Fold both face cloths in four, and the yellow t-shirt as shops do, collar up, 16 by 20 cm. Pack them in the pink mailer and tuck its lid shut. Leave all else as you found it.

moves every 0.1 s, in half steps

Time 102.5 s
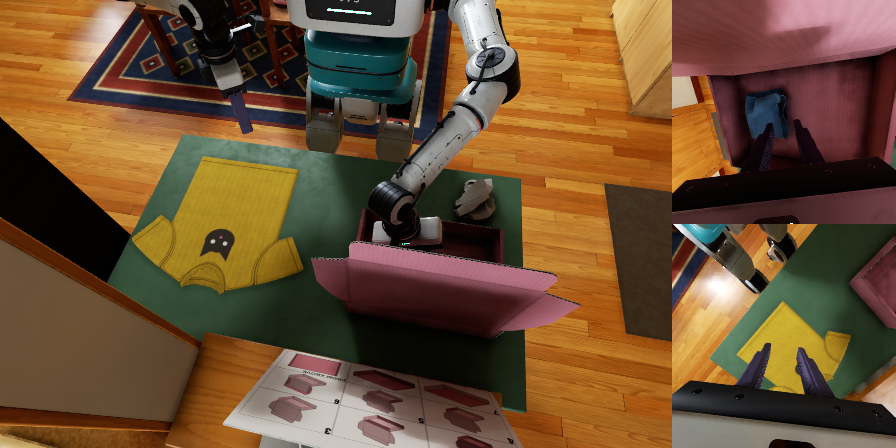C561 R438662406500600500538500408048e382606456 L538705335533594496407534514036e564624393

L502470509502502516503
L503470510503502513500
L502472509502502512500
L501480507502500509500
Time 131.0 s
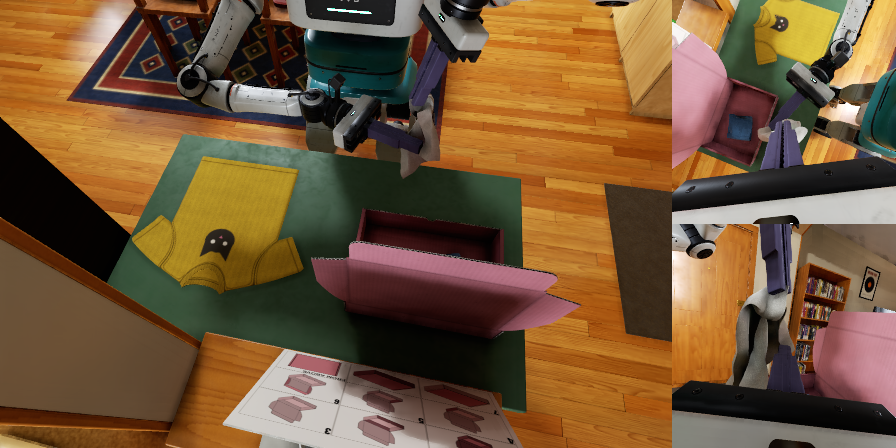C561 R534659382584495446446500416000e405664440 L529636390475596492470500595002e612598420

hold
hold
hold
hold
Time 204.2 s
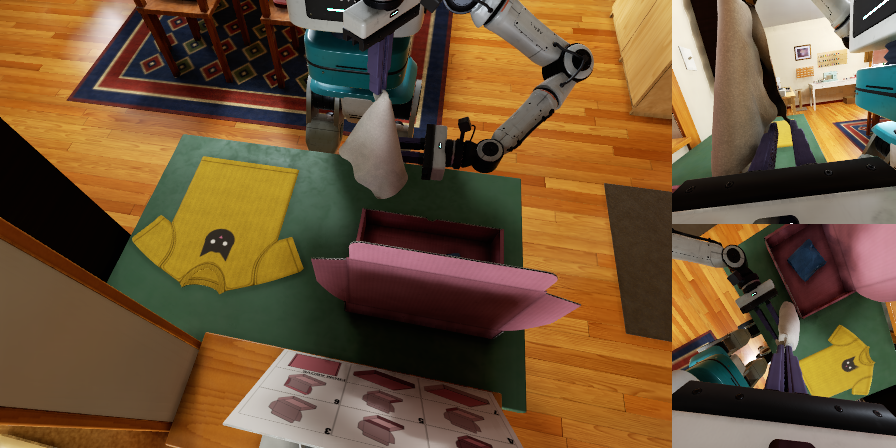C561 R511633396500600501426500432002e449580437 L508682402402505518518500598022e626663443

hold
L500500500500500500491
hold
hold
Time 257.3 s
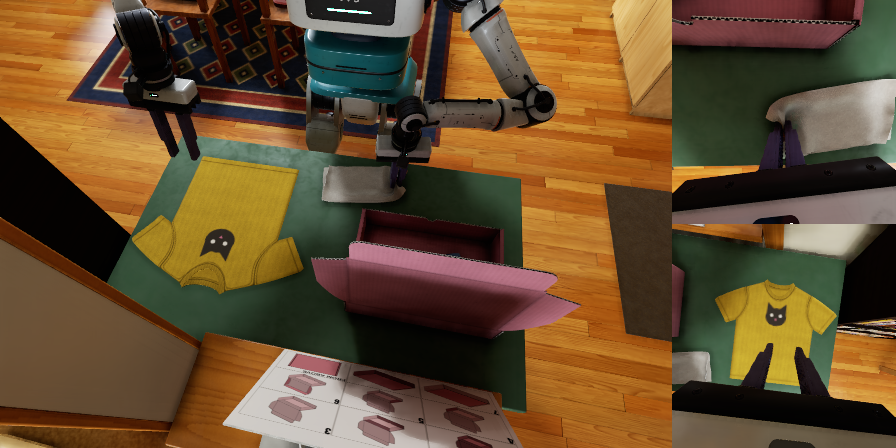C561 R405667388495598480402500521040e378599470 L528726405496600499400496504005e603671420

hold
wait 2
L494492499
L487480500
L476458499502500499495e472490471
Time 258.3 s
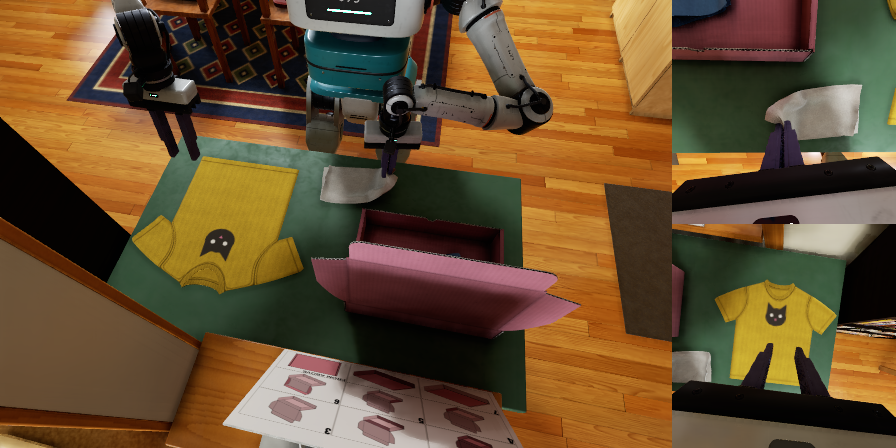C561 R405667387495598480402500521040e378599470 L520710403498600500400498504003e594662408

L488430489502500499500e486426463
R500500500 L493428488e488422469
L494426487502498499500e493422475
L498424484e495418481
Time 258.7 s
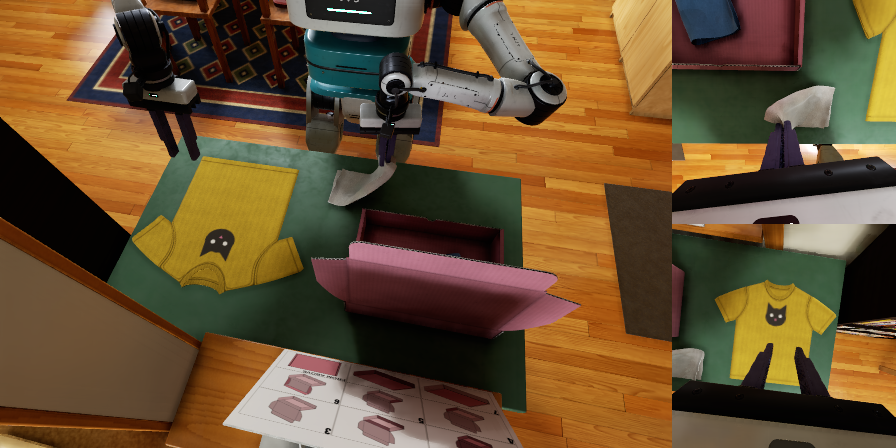C561 R405667387495598480402500521040e378598470 L518694401499600500400499504003e592645401

L498424484e497416487
L498426484499500498500e495418491
Re500502500 L496428482499498498500e493418495
L495430481e492430499
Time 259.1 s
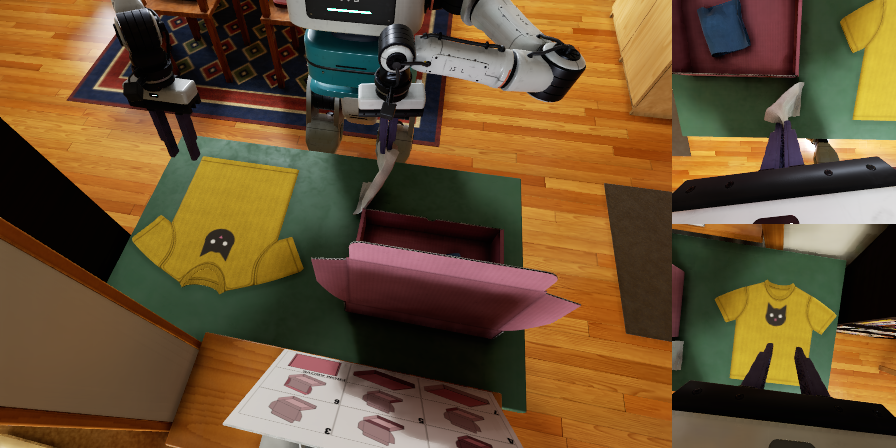C561 R405667387495598480402500521040e378599470 L518678397500600500400500503003e591627399

L494432477e492434503
L499438473502498499500e494442505
L502442468e496446508
L509442460e502448512
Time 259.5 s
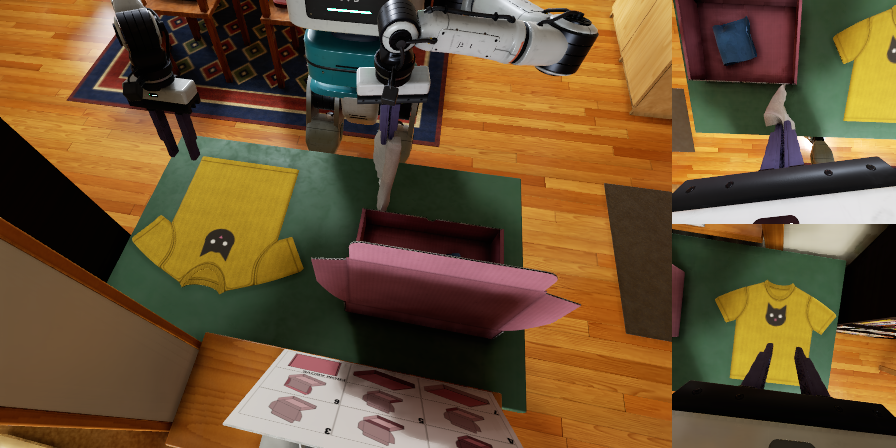C561 R405667387495598480402500521040e378598470 L517663391500600501400500502003e590613400

L517440451497498500500e504452515
L525442445e504458515
L527450440500498500500e501460514
L529460436500496500500e500464513
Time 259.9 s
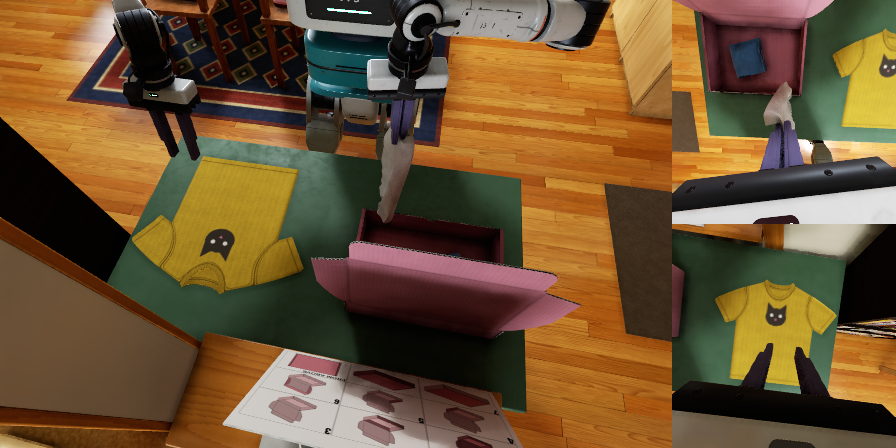C561 R405667387495598480402500521040e378599470 L522651380500600501400500500003e591604403

L527468435e495478507
L526482436497498500500
L523494436
L522500437499498498500
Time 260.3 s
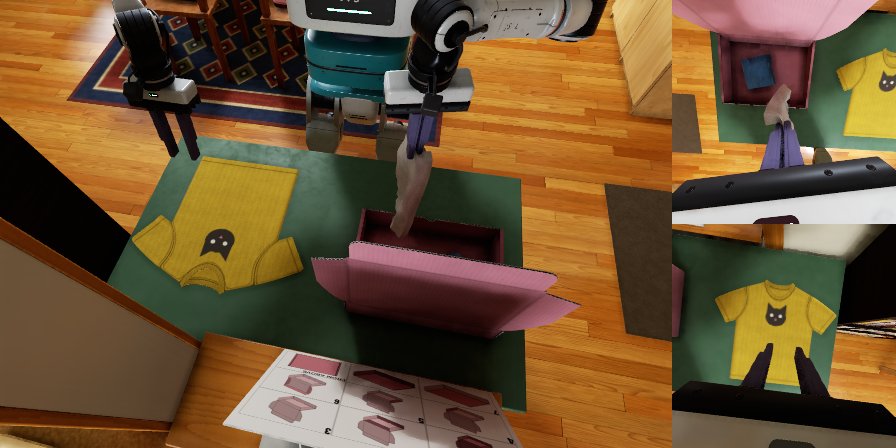C561 R405667387495598480402500521040e378599470 L528646366499600501400499499003e589602403

L520502435
L521506433497498500500
L521508430497496500500
L520510428
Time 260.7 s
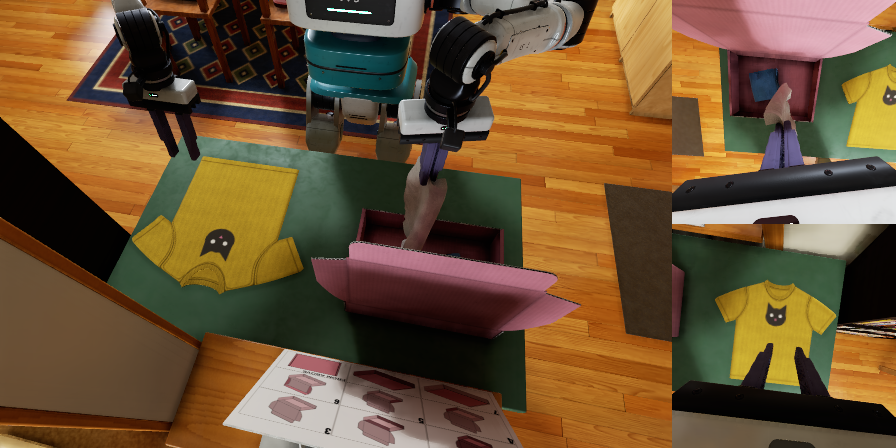C561 R405667387495598480402500521040e378599470 L532647351500600501400500497003e584603401

L520514428
L517520431499498498500
L514520438
L511516453497498500500
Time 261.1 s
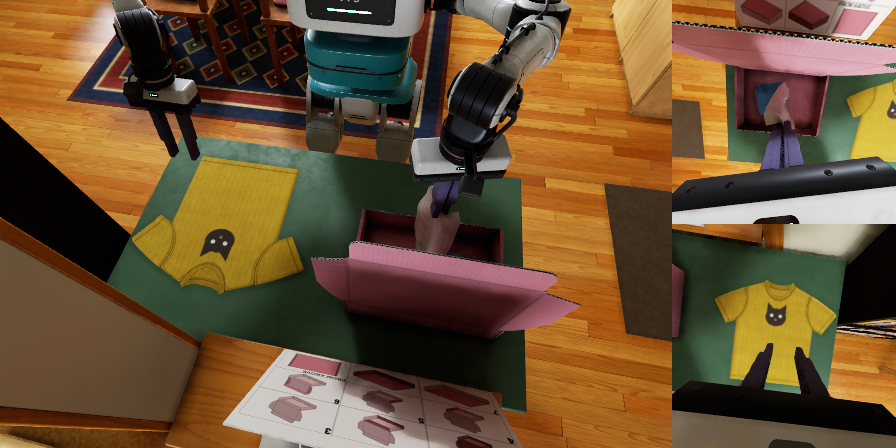C561 R405667387495598480402500521040e378599470 L536651337500600502400500496003e573605397

L506510469
L503506485
hold
hold
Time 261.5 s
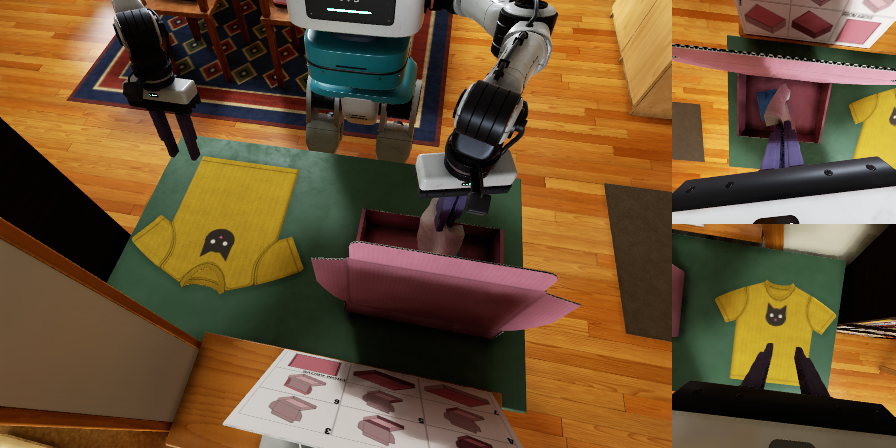C561 R405667387495598480402500521040e378599470 L537653332500600500400500495003e569606397

hold
hold
hold
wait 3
L501510502
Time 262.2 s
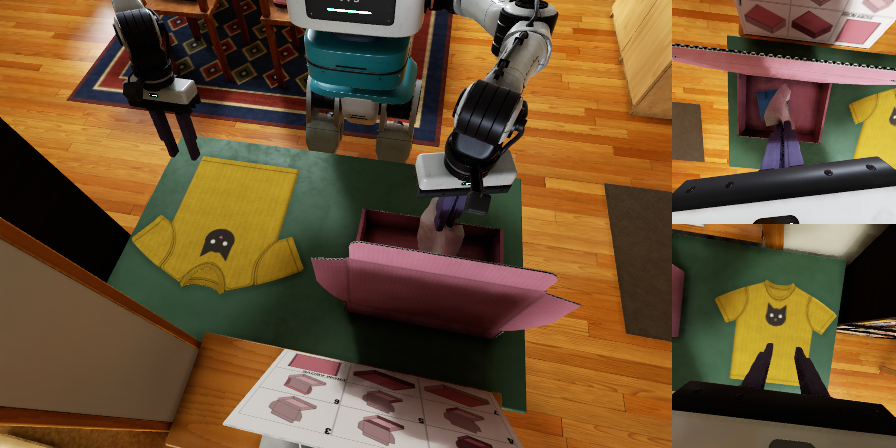C561 R405667387495598480402500521040e378599470 L537652332500600500400500495003e570606397

L502524503e516502500
L505540503e524510499
L507548502
L510554503
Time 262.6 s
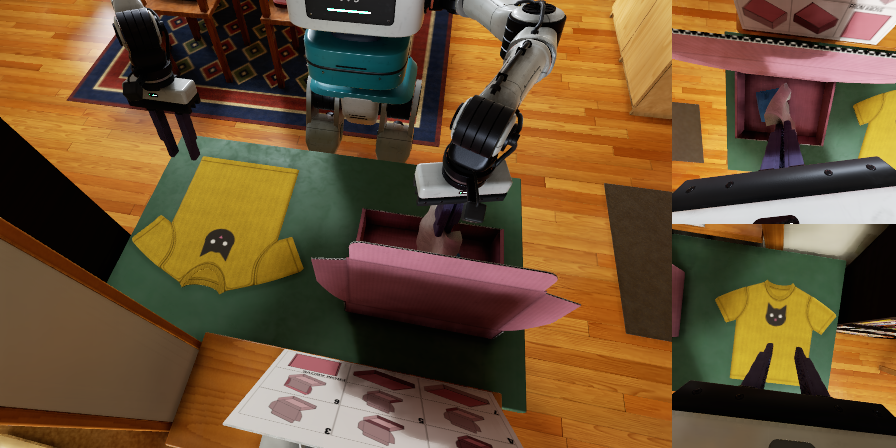C561 R405667387495598480402500521040e378598470 L538660333500600500400500495003e575609397

L514554504
L515552503
L518550504
L521546504
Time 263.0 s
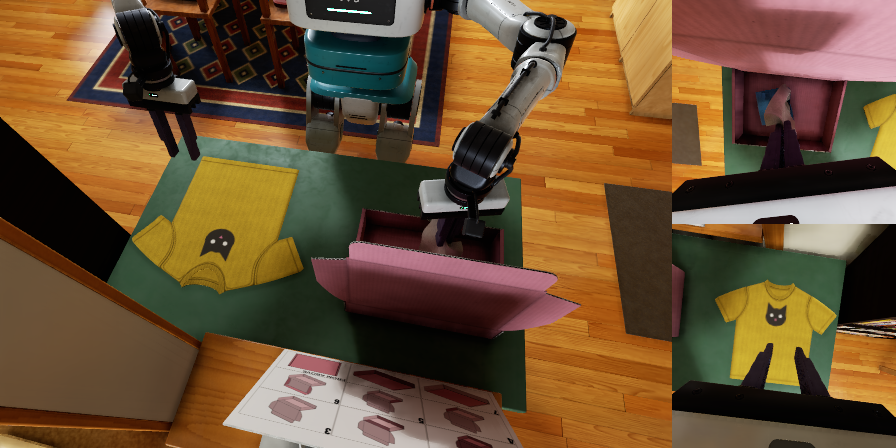C561 R405667387495598480402500521040e378599470 L541670334500600500400500495003e581615397

L522544503
L527544502
L534542501
L538540500e525510506
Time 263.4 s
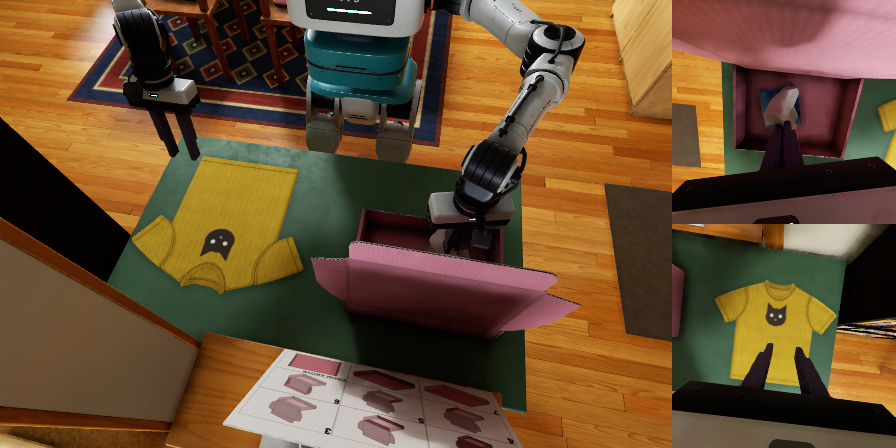C561 R405667387495598480402500521040e378599470 L548681334500600500400500495003e587619398

L541540500
L541538500500500497500
L541538500
L540538499501500494500
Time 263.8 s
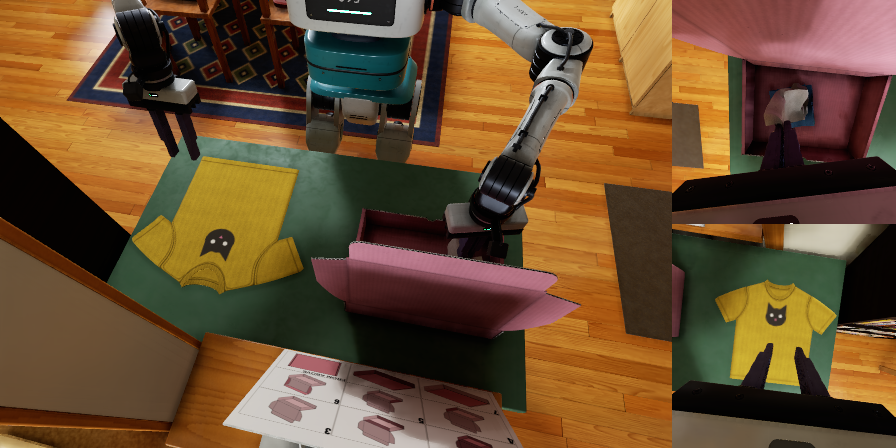C561 R405667387495598480402500521040e378599470 L557690334501600500400501495003e592622400

L541538500499500493500
L541536500499500493500
L541536500501500494500
L542532498501498494500
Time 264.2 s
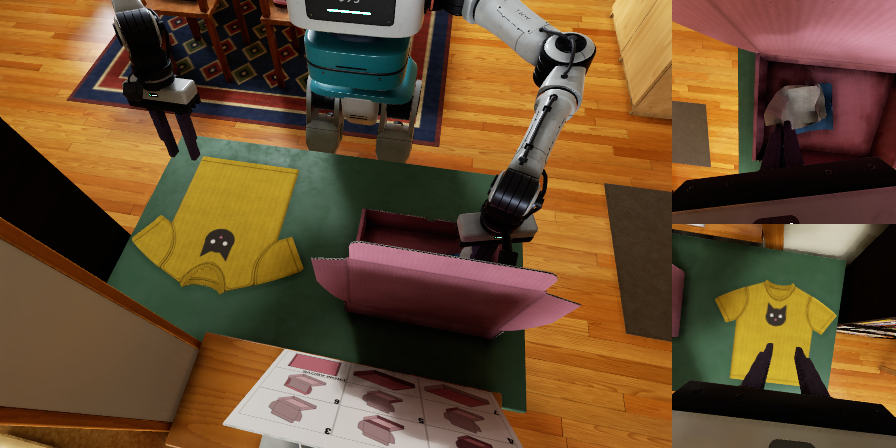C561 R405667387495598480402500521040e378599470 L564697334505600500400505496003e596626401

L534528498501500494500
L526520500499500496500
L517512499
L510506500
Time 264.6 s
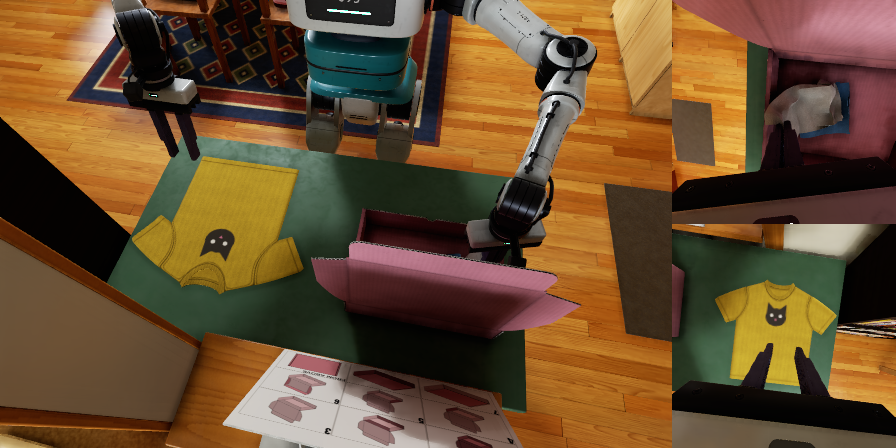C561 R405667387495598480402500521040e378599470 L572703334508600500400508495003e597628401

L503502500
hold
hold
hold
L506498501501500502500
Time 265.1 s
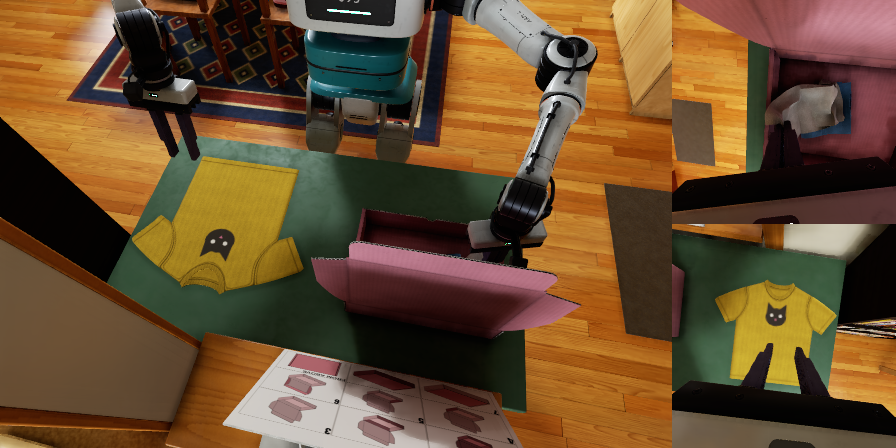C561 R405667387495598480402500521040e378599470 L572703334508600500400508495003e598628402

L514498502499500506500
L524496501499500511500
L532494502500500516500
L535494503500500516500
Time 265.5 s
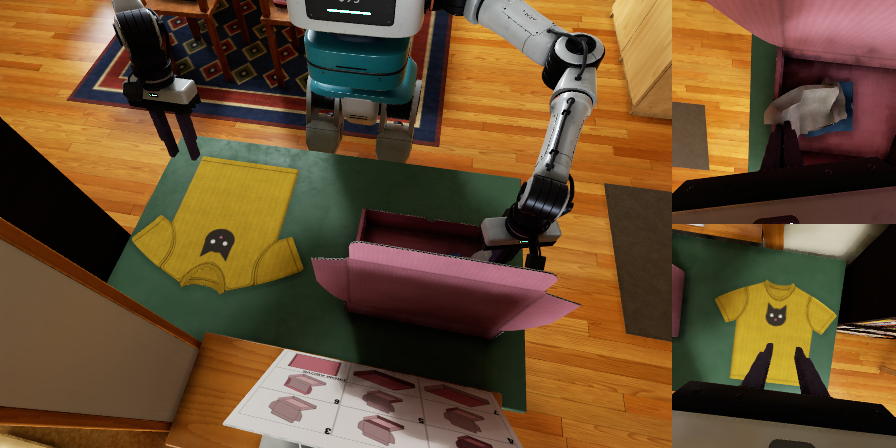C561 R405667387495598480402500521040e378599470 L577702334501600500400501495003e602628404

L535494503500500516500
L534494501500500516500e526498517
L530494502498500514500
L520496502499500508500
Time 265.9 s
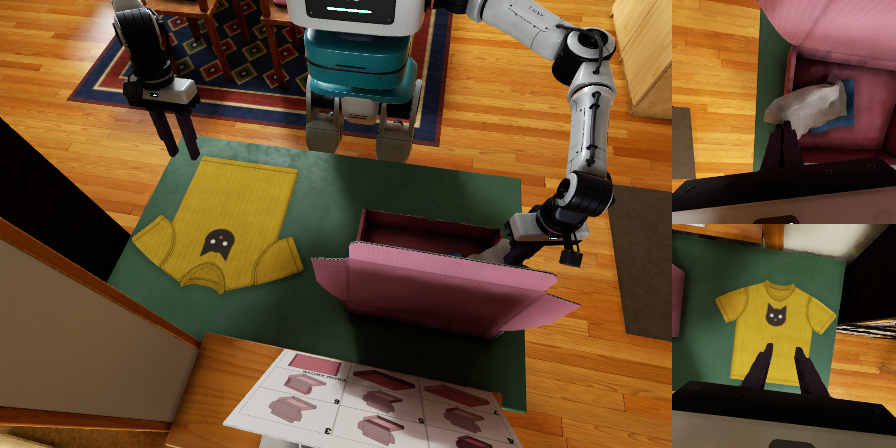C561 R405667387495598480402500521040e378598470 L584701335489599499401489496003e608628408

L514498502499500506500
hold
L503500500
hold
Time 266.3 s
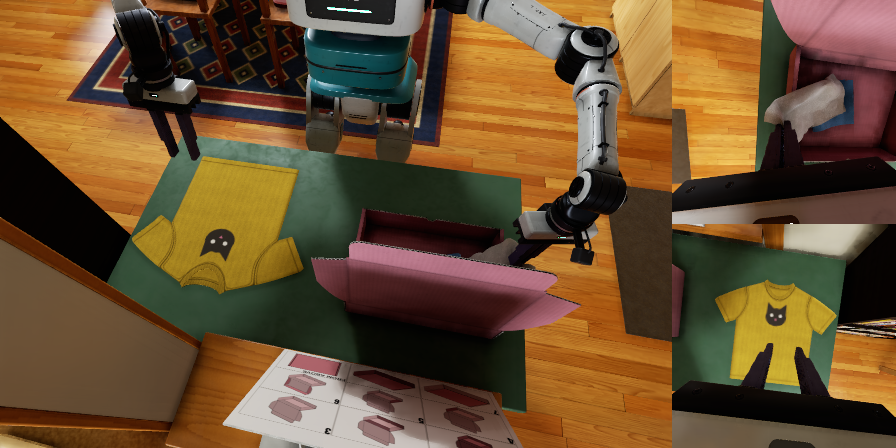C561 R405667387495598480402500521040e378598470 L586701335487599499401487496003e610629409

hold
hold
hold
L494502499500500497500
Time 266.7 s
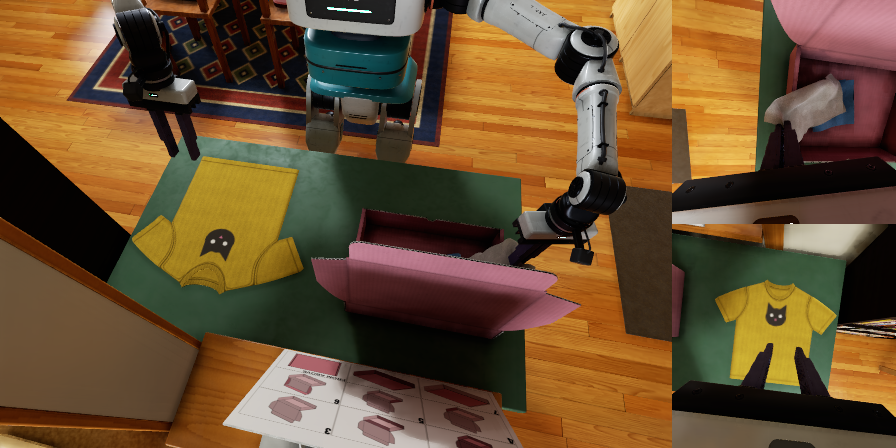C561 R405667387495598480402500521040e378598470 L586701335487599499401487496003e610629409

L488504497499498493500
L478506495500494487500
L471510492499492483500
L467512493498492481500
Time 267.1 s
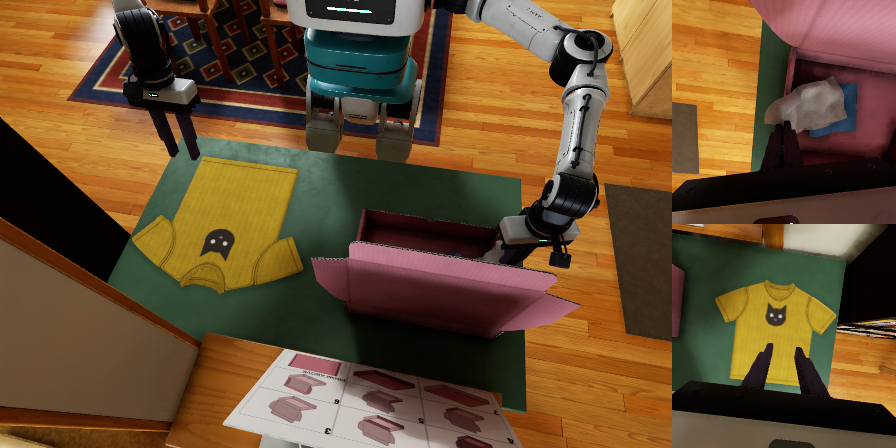C561 R405667387495598480402500521040e378598470 L581702334496600499400496492003e606628407

L469512494497492480500
L469514494497494480500
L469514494497494480500
L471516495499494480500
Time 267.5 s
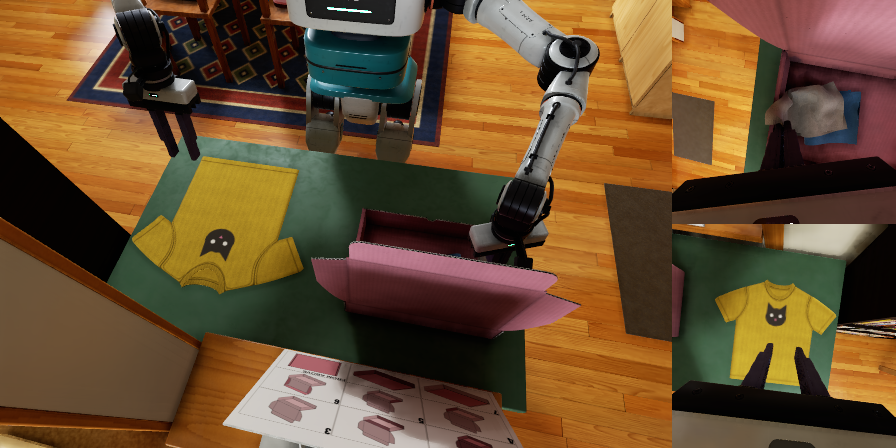C561 R405667387495598480402500521040e378598470 L575705333511599497401511487003e599628402

L471516495499494480500
L469514494498496478500e450498479
L468510492495498478500e447498478
L468506492495498478500e445502479
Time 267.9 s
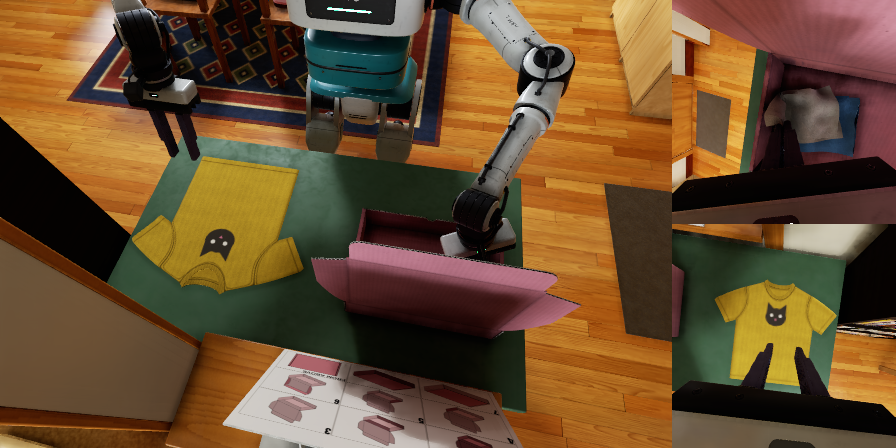C561 R405667387495598480402500521040e378598470 L567708331529596496405528483003e588629397

L468508495495498478500e442504482
L471510495495498478500
L472514494498498478500
L475518494499498480500
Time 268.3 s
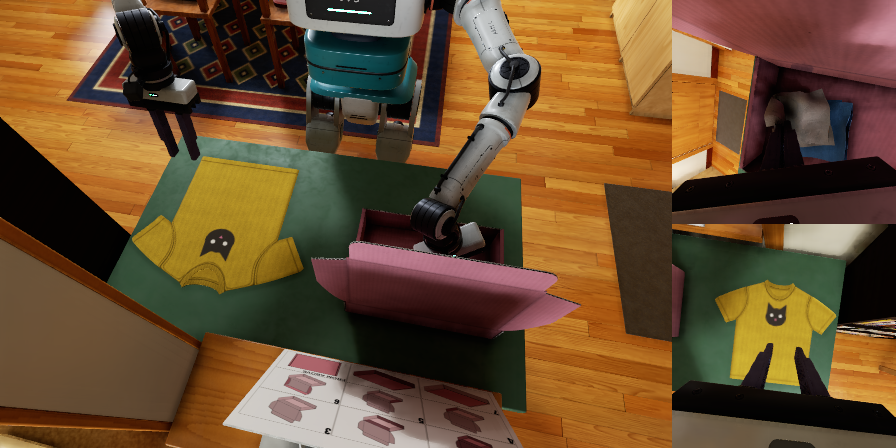C561 R405667387495598480402500521040e378599470 L561711330544590495411542481003e574631394

L478518497498498484500
L486514498498498488500
L492510499499500493500
hold
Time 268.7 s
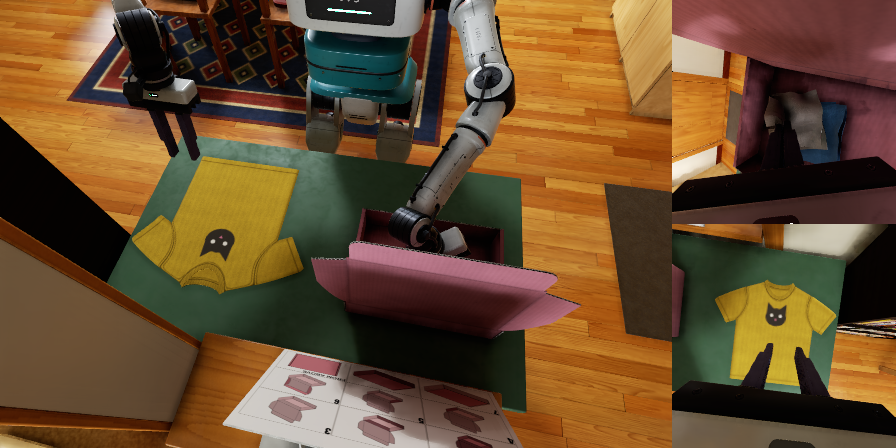C561 R405667387495598480402500521040e378599470 L558714330551586494415549480003e564635393

L499502498
hold
hold
L494496499502498499513
L486492498500498500521
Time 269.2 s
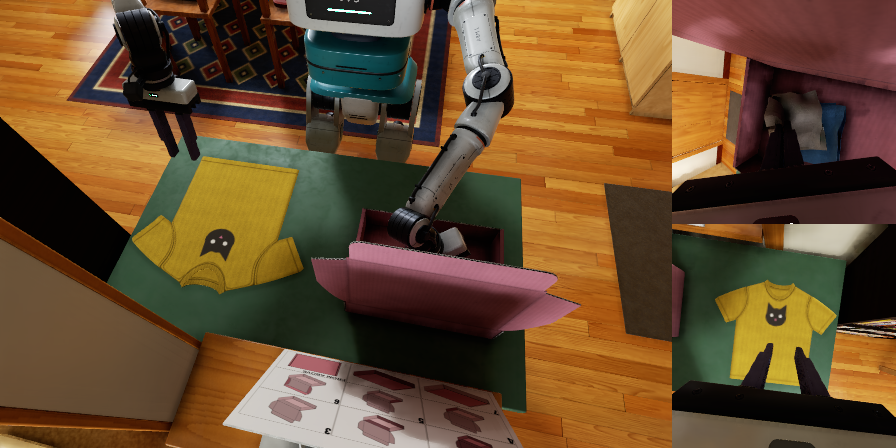C561 R405667387495598480402500521040e378599470 L557714329551586495415549479003e562635393

L469488494499500506500
L458488492497502512500
L450498491496504521500
L451504490497504525500
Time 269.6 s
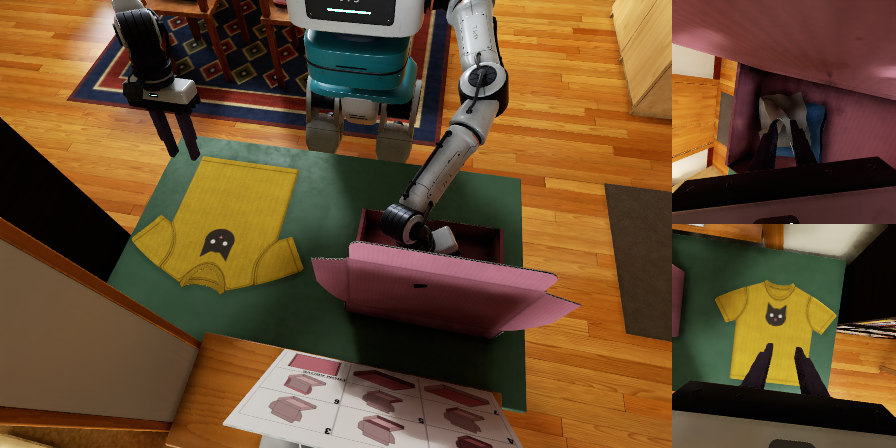C561 R405667387495598480402500521040e378599470 L549712328543590492411541480024e561634393

L463492491500504526500
L474474493501502524495
L483462495503502523500
L492460499506502521490
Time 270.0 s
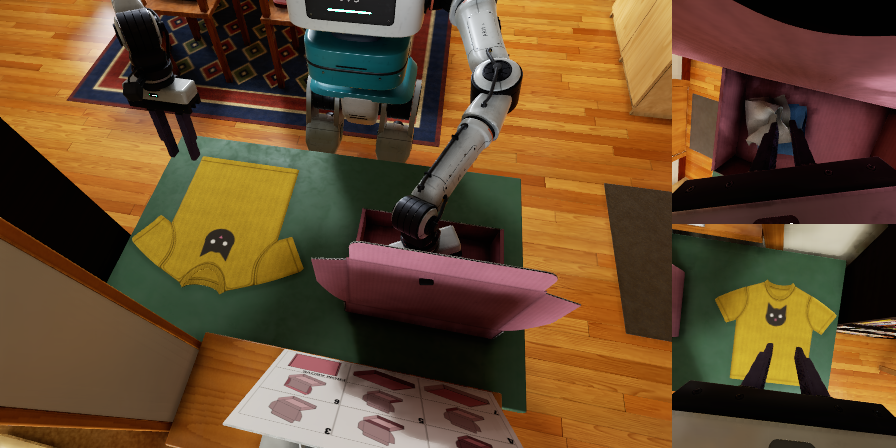C561 R405667387495598480402500521040e378599470 L542707326526596492405524482019e566631393

Re500500500 L504462502506502521500e532476502
L512466503505502519496
L524470504505502516500
L531474506507500515500
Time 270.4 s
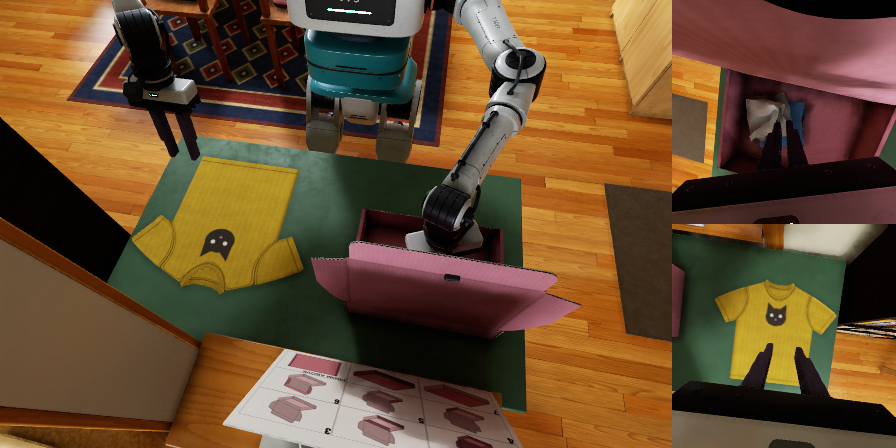C561 R405667387495598480402500521040e378599470 L545700327512599496402511484009e575627394

L536478507507500515500
L539482507506500513500
L531488506503500510500
L521494504502500506503
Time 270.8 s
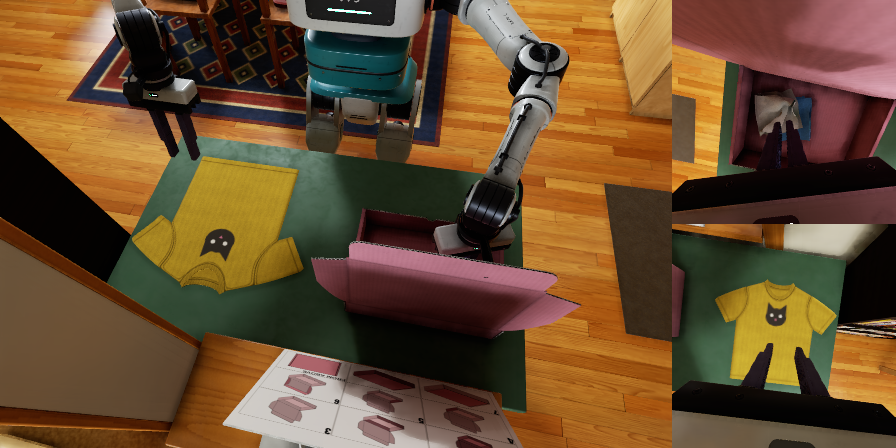C561 R405667387495598480402500521040e378599470 L552696328502600500401502485009e584626396

L510498503501500504503
L504500502501500502503
L503500500500500500503
L500500500500500500494
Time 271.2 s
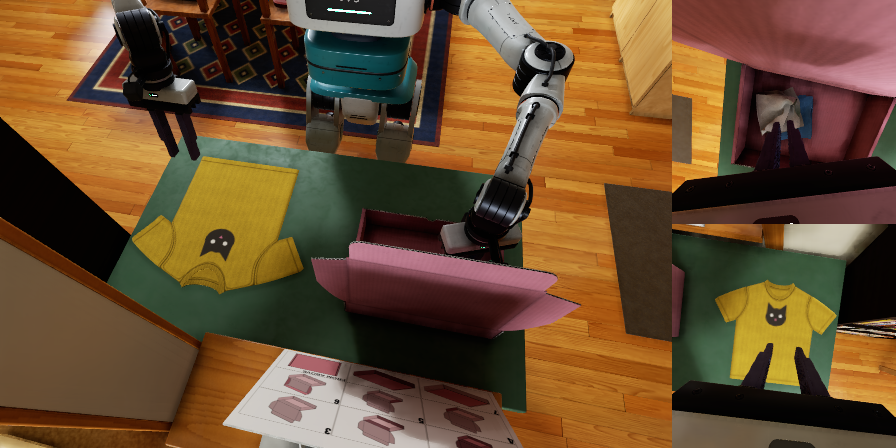C561 R405667387495598480402500521040e378599470 L554695329500600500401500485012e585626397

hold
hold
hold
hold
hold
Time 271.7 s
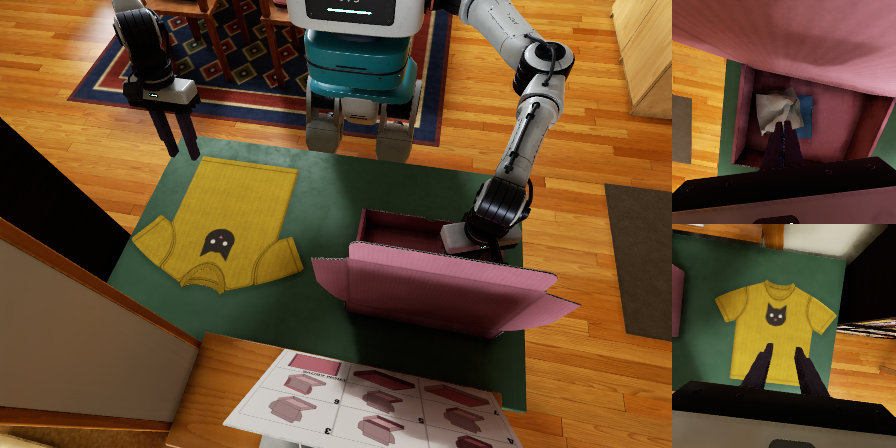C561 R405667387495598480402500521040e378599470 L554695329500600500401500485003e585626397

L507504499500506500500
L517510499501512502500
L529520498500518503500
L534528498499526506500
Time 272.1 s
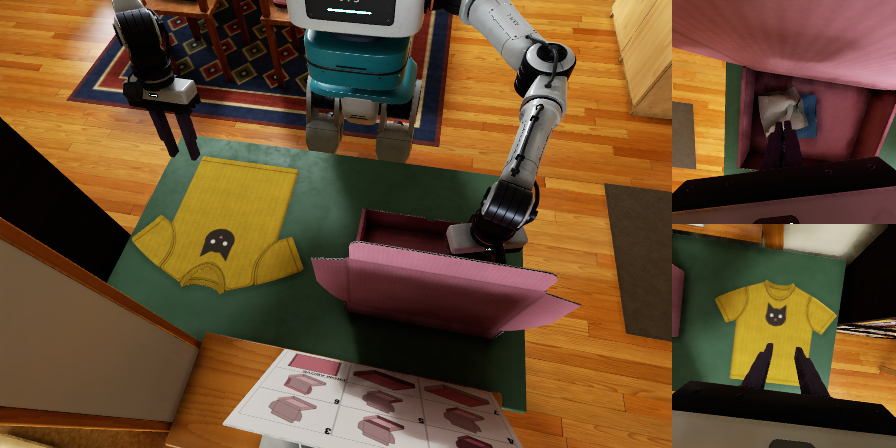C561 R405667387495598480402500521040e378599470 L557697328499600500400499493003e587628397

L533534500499530506500
L528536500499528506500
L523540500499528506500
L518544501499530506500
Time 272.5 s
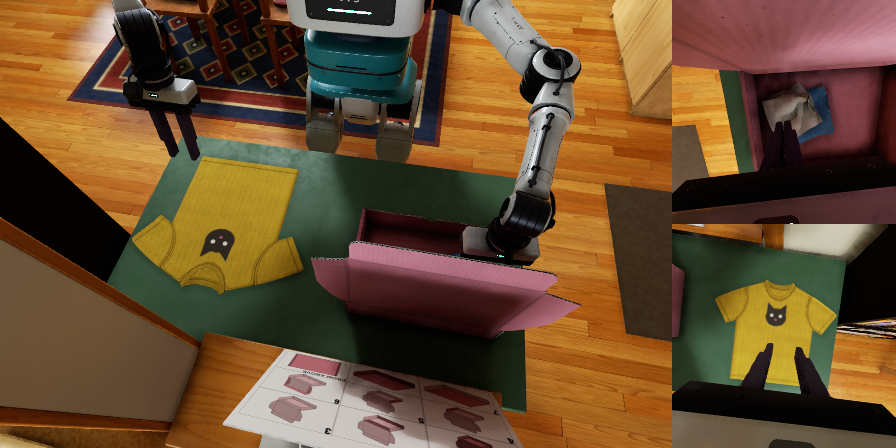C561 R405667387495598480402500521040e378599470 L564705329495600501401495515003e591632399

L513548500501530507500
L507552499502526506500
L496548501501518504500
L488540504e491512495
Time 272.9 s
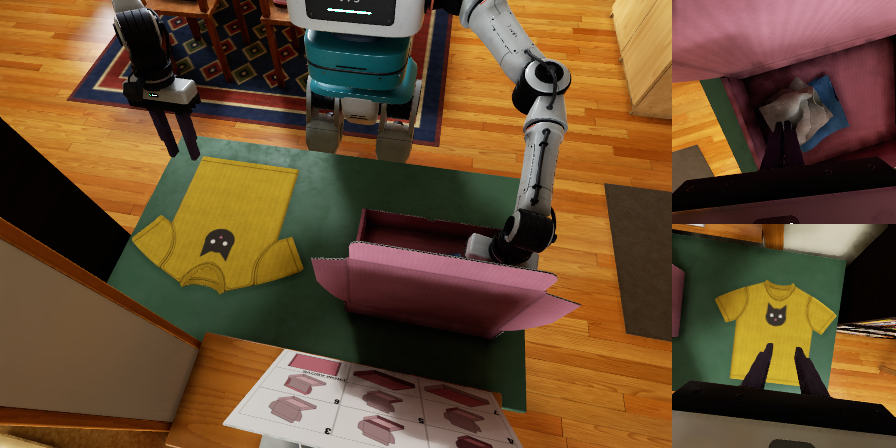C561 R405667387495598480402500521040e378599470 L565716329490599503406490533003e589638398

L487528506500502500500
L487516506
hold
L498502501
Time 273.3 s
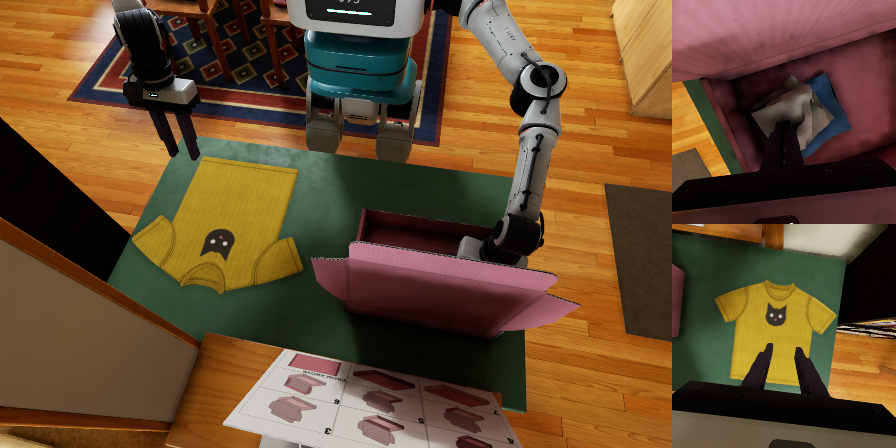C561 R405667387495598480402500521040e378599470 L562721330491599504407490535003e589639398

hold
L500500500
hold
hold
L500502500
hold
L500502500
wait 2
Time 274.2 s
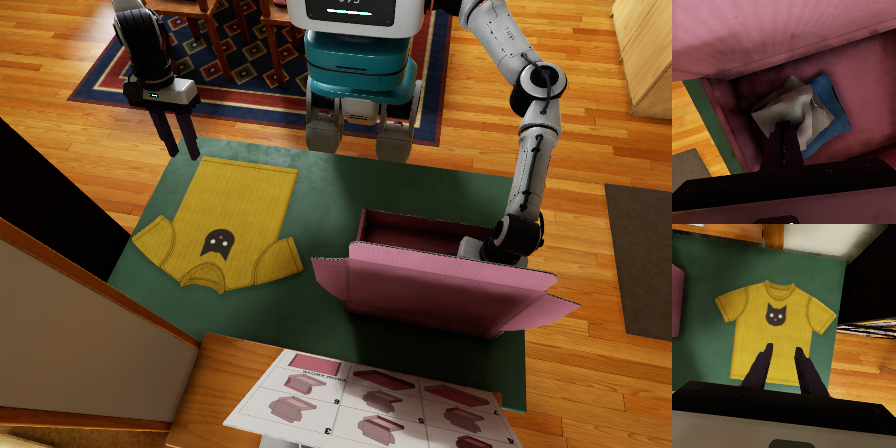C561 R405667387495598480402500521040e378599470 L563721330491599504407490534003e589639398

hold
L500502500500500500509
hold
hold
hold
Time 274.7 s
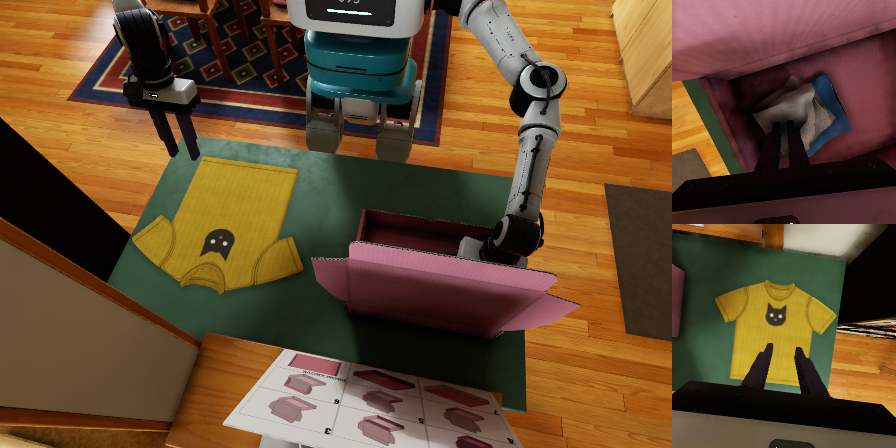C561 R405667387495598480402500521040e378599470 L563721330490599504407490534012e589639398

hold
L500502500
L498502501500500500508
L494500502
L492500503500500500509
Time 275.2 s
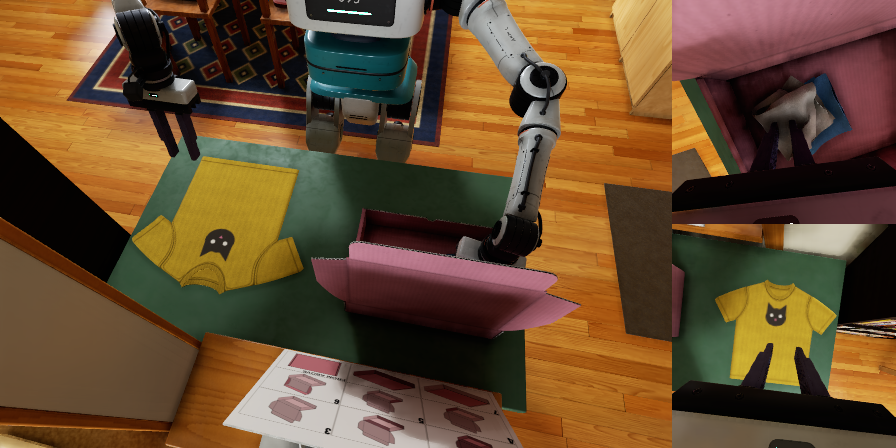C561 R405667387495598480402500521040e378599470 L562721330491599504407490534029e589639398

L490500503
L490500503500500500508
L490500503
L491500505500500500509
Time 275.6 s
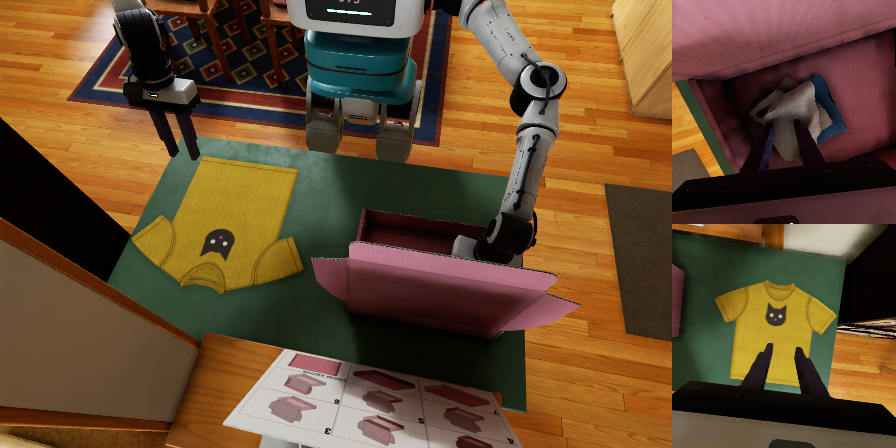C561 R405667387495598480402500521040e378599470 L560721331491599504407490534046e589639398

L491502505
L492502503500500500508
L491500502
L490500503500500500509
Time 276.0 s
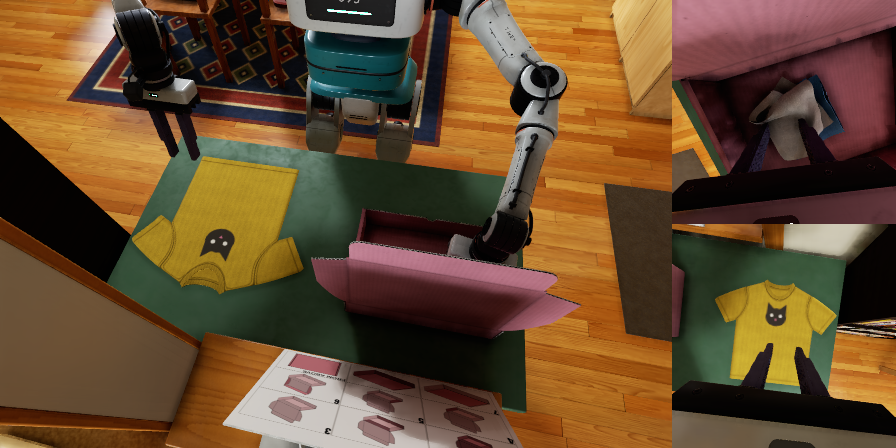C561 R405667387495598480402500521040e378599470 L558721331491600503407490534062e589639398

L490502503
L491502505500500500508
L491502505
L492502503500500500509
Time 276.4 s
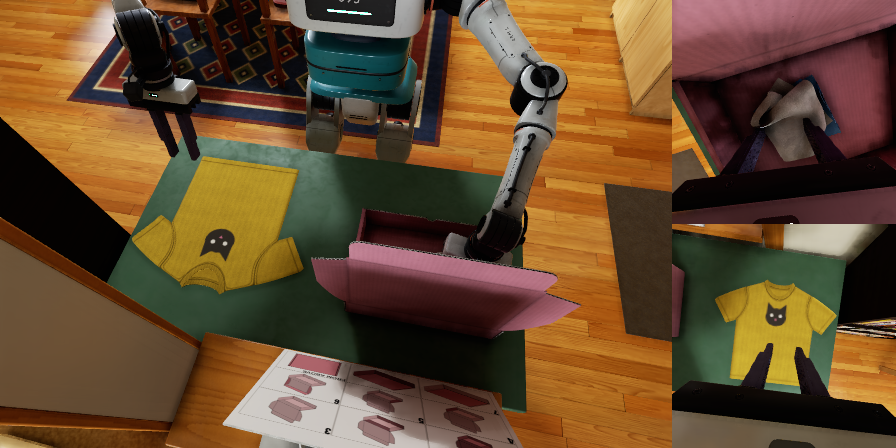C561 R405667387495598480402500521040e378599470 L556722332491600503407490534079e589639398

L490504503
L490504503500500500508
L490504503
L491502505
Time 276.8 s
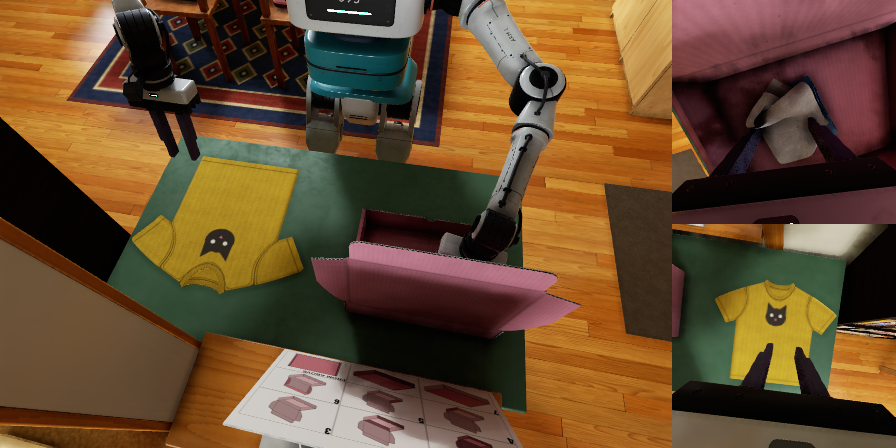C561 R405667387495598480402500521040e378599470 L554723333491600503407490534088e589640398

L491502505
L494502502
hold
L498502501
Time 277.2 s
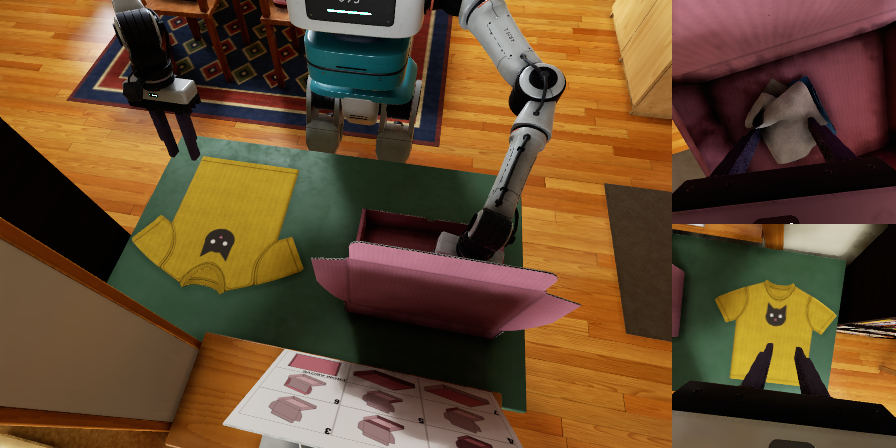C561 R405667387495598480402500521040e378599470 L552723333491600503407490534088e588640398

L500502500
hold
hold
L500484500499498498500
L500464500499496496500
